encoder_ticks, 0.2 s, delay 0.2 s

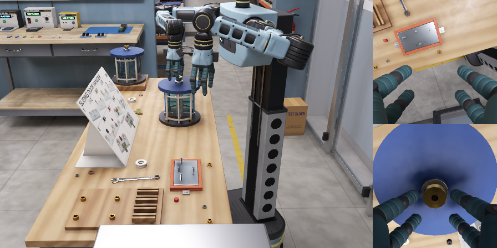R joints 89 31 -90 123 -91 90 -147, 343 -50 211, 0 0 -100, 52 85 0, 38, tips 18 -27 131, 19 27 131, -19 27 131, -19 -27 131. L joints 110 92 -89 117 -81 107 -97, 363 409 322, 1 -1 -100, -55 -84 0, 56, tips 19 36 131, 19 -37 131, -19 -36 131, -19 36 131. Torso joints 808. Base. Camera 732 1530 755, -24 -87 -44, -96 27 -1
3061,2406,1025,3443,1015,3074,371,38,18,-27,131,19,27,131,-19,27,131,-19,-27,131,3297,3095,1030,3377,1126,3270,946,56,19,36,131,19,-37,131,-19,-36,131,-19,36,131,808,0,0,2048

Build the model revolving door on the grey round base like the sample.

3060,2411,1026,3446,1014,3070,347,28,18,-22,131,19,22,131,-19,23,131,-19,-22,131,3297,3095,1030,3377,1126,3270,946,56,19,36,131,19,-37,131,-19,-36,131,-19,36,132,808,0,0,2048
